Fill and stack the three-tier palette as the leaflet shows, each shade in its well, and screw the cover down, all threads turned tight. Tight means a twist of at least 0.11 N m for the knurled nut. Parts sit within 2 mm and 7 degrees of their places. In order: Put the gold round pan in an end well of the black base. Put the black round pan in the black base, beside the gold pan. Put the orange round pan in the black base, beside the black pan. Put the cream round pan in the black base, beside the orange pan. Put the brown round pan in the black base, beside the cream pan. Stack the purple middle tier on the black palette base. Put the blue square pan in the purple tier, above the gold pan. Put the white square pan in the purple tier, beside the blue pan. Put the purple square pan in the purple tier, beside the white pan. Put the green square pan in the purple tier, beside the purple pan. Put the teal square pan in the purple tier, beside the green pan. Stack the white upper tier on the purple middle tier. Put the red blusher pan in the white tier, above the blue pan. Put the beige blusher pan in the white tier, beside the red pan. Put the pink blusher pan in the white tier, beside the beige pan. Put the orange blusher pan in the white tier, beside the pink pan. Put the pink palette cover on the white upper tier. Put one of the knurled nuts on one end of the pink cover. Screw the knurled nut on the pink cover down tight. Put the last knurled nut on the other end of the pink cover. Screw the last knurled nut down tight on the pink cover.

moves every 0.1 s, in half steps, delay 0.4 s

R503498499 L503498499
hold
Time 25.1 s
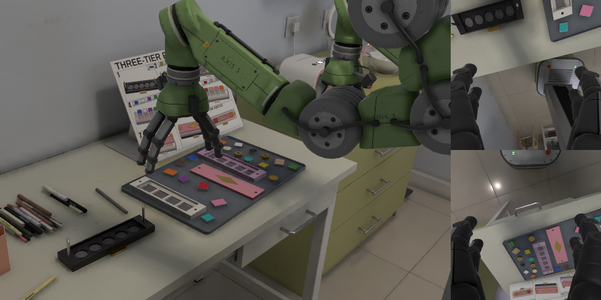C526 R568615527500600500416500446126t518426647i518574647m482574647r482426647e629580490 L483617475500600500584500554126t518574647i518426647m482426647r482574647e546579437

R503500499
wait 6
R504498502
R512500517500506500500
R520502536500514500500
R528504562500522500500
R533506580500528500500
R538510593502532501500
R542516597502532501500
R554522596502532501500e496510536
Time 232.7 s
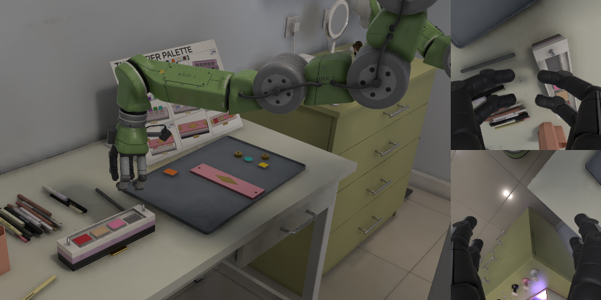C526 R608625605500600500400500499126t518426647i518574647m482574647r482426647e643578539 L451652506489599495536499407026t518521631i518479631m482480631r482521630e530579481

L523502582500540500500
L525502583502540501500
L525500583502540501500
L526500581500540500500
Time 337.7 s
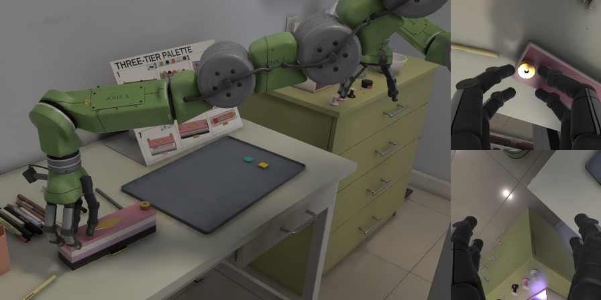C526 R608625605500600500400500499126t518426647i518574647m482574647r482426647e644575538 L433658463507600498523500597029t519523647i518477647m482478647r482522646e503571464

Lt500494500i500505500m500505500r500495500
L504496502500504500500i500505500
L504498500t500494500i500505500m500505500r500495500
L503498499500506500500i500505500m500505500r500495500
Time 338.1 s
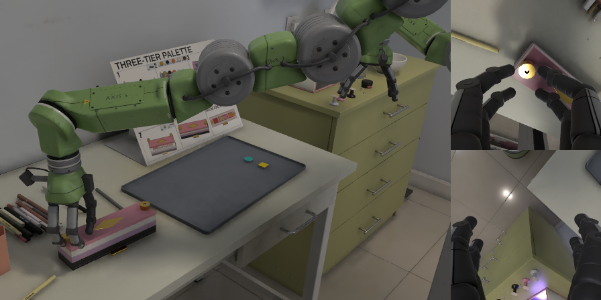C526 R608625605500600500400500499126t518426647i518574647m482574647r482426647e644575538 L433658463507600499514500599028t519522647i518478647m482478647r482522646e502570464

L502498496500512500500t500495498i500507498m500506498r500494498
L502498496500524500500t500490495i500514494m500512494r500488494
L503498495501536503500t500486493i500519491m500516492r500484492
L500496491501556503500
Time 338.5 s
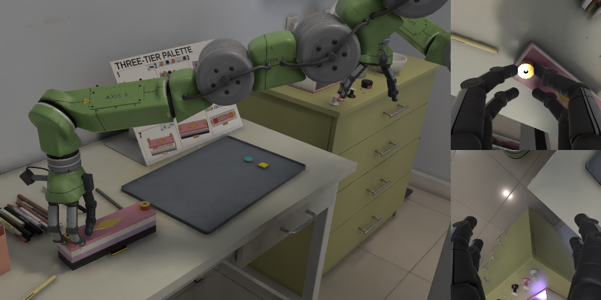C526 R608625605500600500400500499126t518426647i518574647m482574647r482426647e644575538 L433658463507600499517500598018t519517647i518482647m482484647r482516646e502570464

L498496490500576500500t500485494i500519492m500509497r500491497
L494496488500594500500r500492497
L492496489500606500500
L489496490500612500500
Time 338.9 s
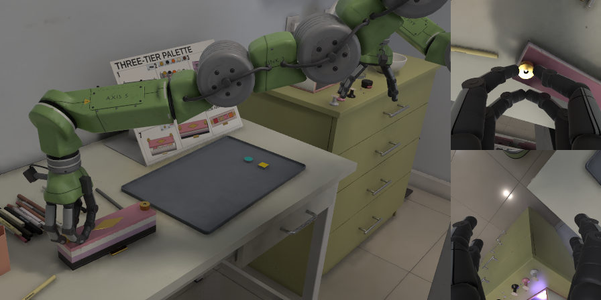C526 R608625605500600500400500499126t518426647i518574647m482574647r482426647e644575538 L433658462506600497543500590016t519516646i518484646m482494642r482506642e503572464

L487496494500612500500e504514502
L486496498501612503500
L487496500501612503500
L488496503500612500500
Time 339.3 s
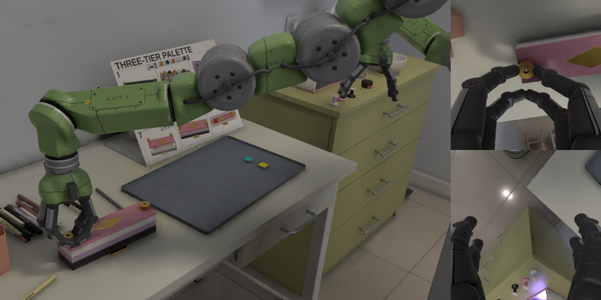C526 R608625605500600500400500499126t518426647i518574647m482574647r482426647e644575538 L431658460504600494588500548015t519516646i518484646m482494643r482506642e503572464

L488496506500612500500
L489496508500612500500
L492496512500610500500
L494496513500612500500
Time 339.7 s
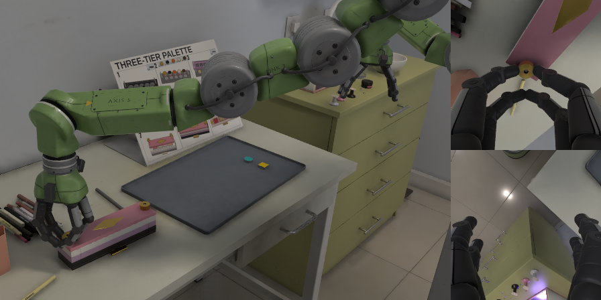C526 R608625605500600500400500499126t518426647i518574647m482574647r482426647e644576538 L427658460498600494592500461015t519515646i518484646m482494643r482506642e504576464

L498496514502612501500
L501494516502612501500
L504496515502612501500
L507496514500612500500
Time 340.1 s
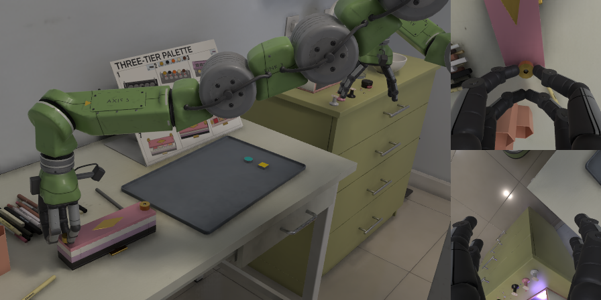C526 R608625605500600500400500499126t518426647i518574647m482574647r482426647e644576538 L425658462494600497535499406015t519515646i518484646m482494643r482506642e503576464

L511494514500612500500
L514494513500612500500
L515496509502612501500
L516496508502612501500
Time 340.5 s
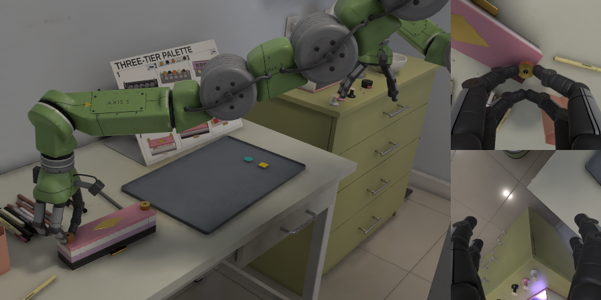C526 R608625605500600500400500499126t518426647i518574647m482574647r482426647e644576538 L425658466494600503456500410015t519515646i518483646m482494643r482506642e504577464

L518494504500610500500
L517494501500598500500
L516496499500580500500
L512496499499548502500
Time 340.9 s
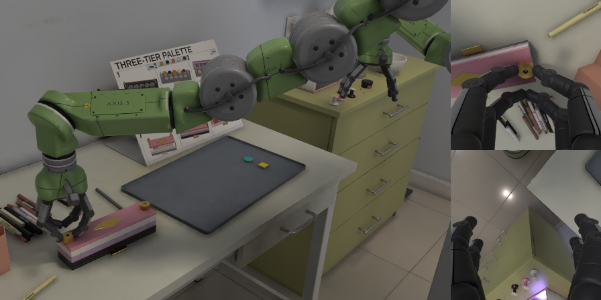C526 R608625605500600500400500499126t518426647i518574647m482574647r482426647e644576538 L427658468498600507405500469015t519515646i518483646m482494643r482506642e504577464

hold
L504494500500504500500
Lt499486494i501520491
hold
